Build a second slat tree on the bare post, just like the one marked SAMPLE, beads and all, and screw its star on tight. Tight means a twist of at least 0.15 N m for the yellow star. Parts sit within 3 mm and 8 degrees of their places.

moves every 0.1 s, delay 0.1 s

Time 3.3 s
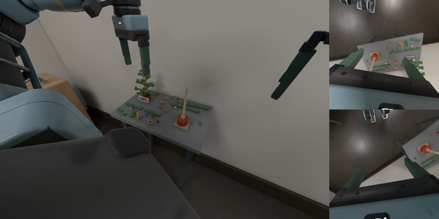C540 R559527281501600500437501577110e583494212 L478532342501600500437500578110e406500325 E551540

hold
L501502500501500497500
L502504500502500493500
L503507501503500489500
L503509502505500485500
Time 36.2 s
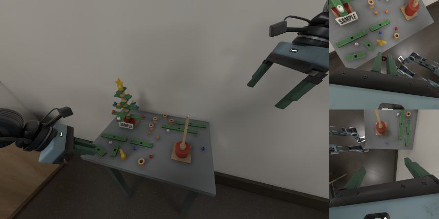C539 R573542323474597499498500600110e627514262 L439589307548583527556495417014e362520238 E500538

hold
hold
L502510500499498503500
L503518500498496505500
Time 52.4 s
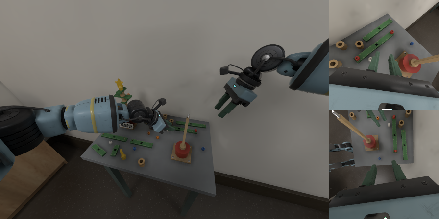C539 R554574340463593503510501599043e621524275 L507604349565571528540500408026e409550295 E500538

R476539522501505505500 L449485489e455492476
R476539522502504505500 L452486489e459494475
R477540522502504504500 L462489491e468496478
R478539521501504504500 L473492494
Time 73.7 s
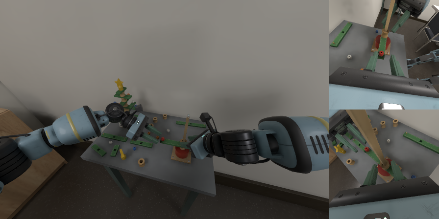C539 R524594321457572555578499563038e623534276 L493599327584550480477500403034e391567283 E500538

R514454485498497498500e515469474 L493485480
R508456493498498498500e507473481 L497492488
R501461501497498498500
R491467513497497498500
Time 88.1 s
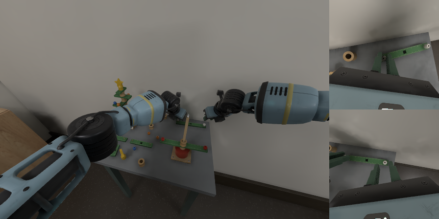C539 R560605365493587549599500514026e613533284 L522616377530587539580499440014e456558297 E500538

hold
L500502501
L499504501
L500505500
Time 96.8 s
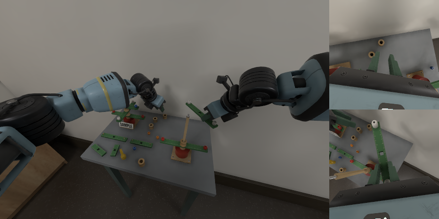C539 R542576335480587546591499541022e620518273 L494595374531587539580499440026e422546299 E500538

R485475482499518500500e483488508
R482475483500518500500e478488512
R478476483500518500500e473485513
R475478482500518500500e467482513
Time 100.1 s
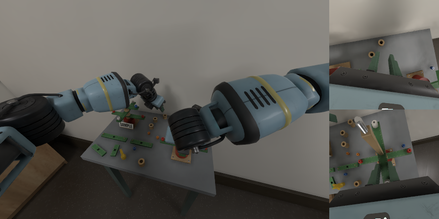C539 R519593316513587548597499476022e585519294 L494596374531587539580499440026e422546299 E500538

R500512499
R500505500
hold
hold
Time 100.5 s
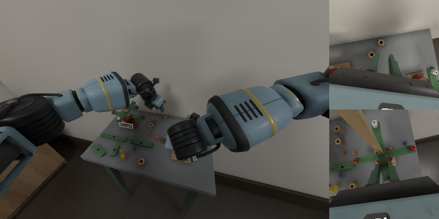C539 R519599316513587548597499476022e584522295 L494595374531587539580499440026e422546299 E500538

hold
R500500500500500500511
hold
hold
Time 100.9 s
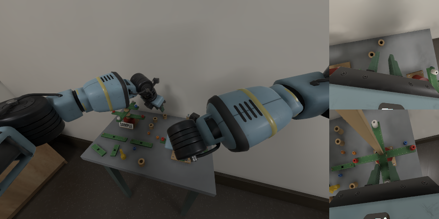C539 R519599316513587548597499476031e584522295 L494595374531587539580499440026e422546299 E500538

hold
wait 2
R504491497 L497504499501497499504
R511482494 L495508497503493498509
R524478493 L492512495504490498500
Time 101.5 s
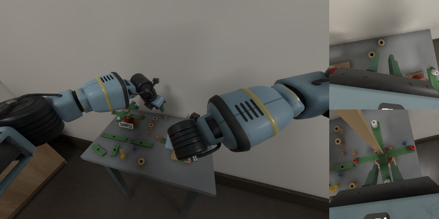C539 R520597316513587548597499476033e585521294 L493596373530587540581499441029e421546298 E500538

R536479494 L490514495505488497504e483501495
R544481497 L489515495506487497500
R547483498e549494470 L489515495507486497503
R548484498e548498466 L488516495507486497500
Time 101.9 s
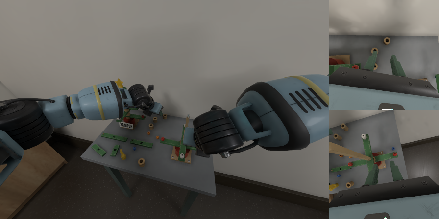C539 R534588314513587548597499476033e601517286 L489602372525582552590499457039e415547297 E500538

R548484499e548502462 L488515495507486498500
R548484499e546509460 L488515495506486498500
R548484499e545520459 L489515494506487498500
R548485499 L491512496505490499500
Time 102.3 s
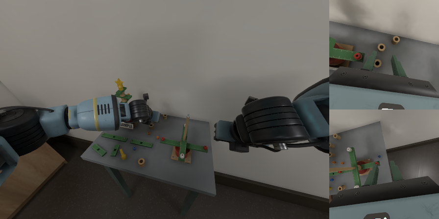C539 R556581313513587548597499476033e623518270 L484609369516575564597500477042e411552295 E500538

R545486499 L494508497503493500500
R535488499e522519469 L497503499502496500500
R525492499e514516479
R513497500e506508490
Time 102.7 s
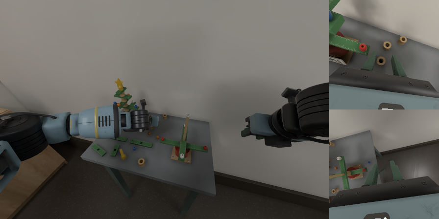C539 R575575312512587548597499476033e638528253 L481612368508571570599500488042e410555295 E500538

hold
hold
hold
R500500500 L499509500
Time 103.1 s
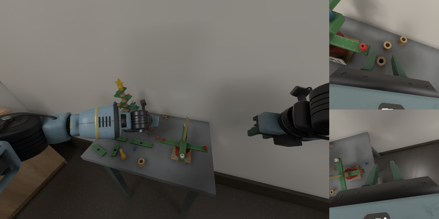C539 R578574312513587547597499476033e639530250 L481613368508571570599500488042e410556295 E500538

L498518500
L498520500
L499517500e503506500
L500512499
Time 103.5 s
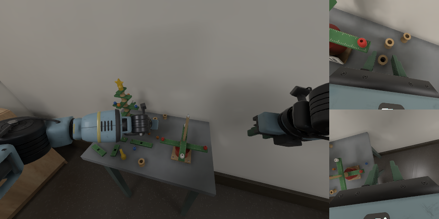C539 R578574312513587547597499476033e639530250 L480619368508571570599500488042e410559294 E500538

L500508499
L500504500
hold
hold
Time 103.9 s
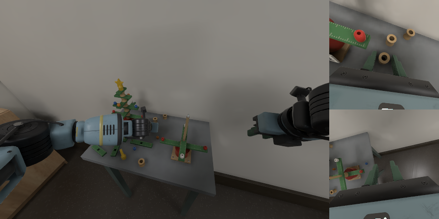C539 R578574312513587547597499476033e639530250 L480623368508571570599500488042e411561295 E500538

L500500500500500500460
L500500500500500500460
L500500500500500500465
hold
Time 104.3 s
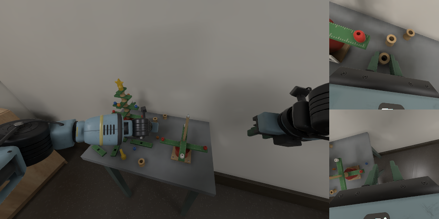C539 R578574312513587547597499476033e639530250 L480623368508571570599500488027e411561295 E500538

hold
hold
L502488498
L505474494
L511463488
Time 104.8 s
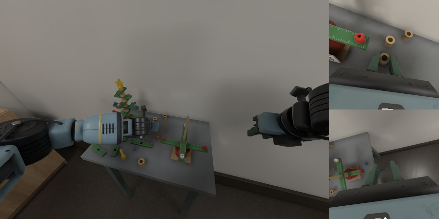C539 R578574312513587547597499476033e639530250 L481617367508571570599500488026e411558295 E500538

L517458482e503476504
L521457478e508474505
L523458475
L525459475
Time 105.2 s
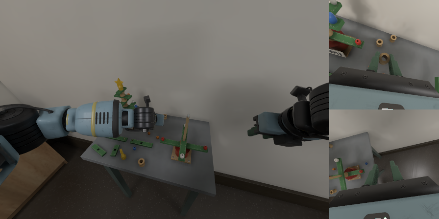C539 R578574312513587547597499476033e639530250 L490598357509571570599500488026e413548296 E500538

L525460475
L525460474e520477504
L526460474e522475503
L526460475e523476502
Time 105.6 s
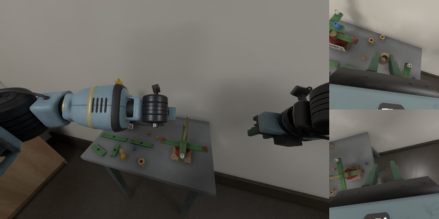C539 R578574312513587547597499476033e639530250 L500582347508571570599500488026e418540298 E500538

L526460476e524475501
L526461475e527475499
L527462475e527477498
L525468477e527480497
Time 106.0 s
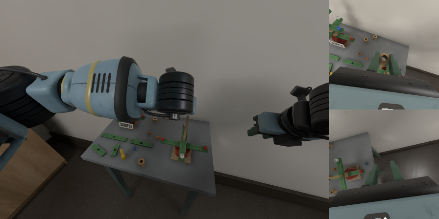C539 R578574313513587548597499476033e639530250 L514563335509571570599500488026e432527298 E500538

L522477480e525483496
L517491485e518492498
L511504491
L504506497
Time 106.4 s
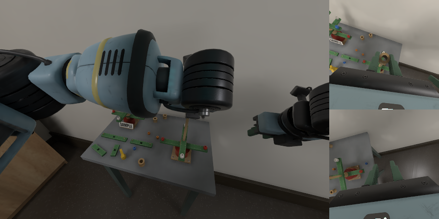C539 R578574312513587548597499476033e639530250 L521557328509571570599500488026e439523297 E500538

hold
hold
hold
L500505499
L500510499
